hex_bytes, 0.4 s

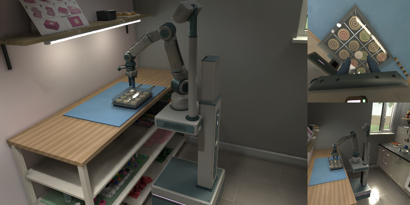R -199 643 1790, -1 100 0, -47 -1 88, 50. Base. Camera 781, -2 40 91, 100 6 0

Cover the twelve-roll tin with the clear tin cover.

80380456A8008008008AB800800800
